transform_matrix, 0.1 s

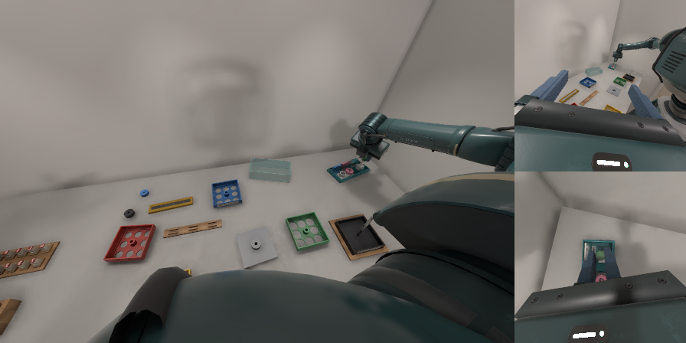R 411 -654 76, 13 -50 -86, -97 -24 0, 16. L 318 331 331, 32 -95 -7, -95 -32 -7, 110. Base. Head -25 45. Camera 103 -34 534, 64 -30 -71, -42 -91 0
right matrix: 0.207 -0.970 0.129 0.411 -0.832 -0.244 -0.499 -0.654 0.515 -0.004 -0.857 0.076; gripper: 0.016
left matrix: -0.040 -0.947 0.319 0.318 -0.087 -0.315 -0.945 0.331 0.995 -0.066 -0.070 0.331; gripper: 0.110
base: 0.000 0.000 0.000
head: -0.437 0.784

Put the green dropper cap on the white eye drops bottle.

right matrix: 0.209 -0.969 0.129 0.410 -0.832 -0.245 -0.498 -0.653 0.515 -0.004 -0.857 0.074; gripper: 0.010
